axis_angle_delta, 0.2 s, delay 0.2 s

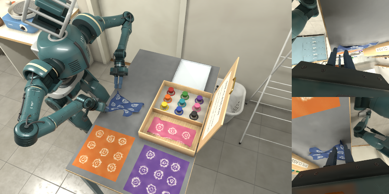R 296 -130 37, 12 44 -89, -99 -2 -15, 22. L 287 58 31, 23 -78 -58, 94 2 34, 22. Base. Camera 845 -687 1091, -27 55 -79, 92 39 -5

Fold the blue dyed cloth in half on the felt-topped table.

right position: -0.1 -0.4 1.6; rotation: -0.49 -0.85 0.22 0.1
left position: -0.1 0.7 1.0
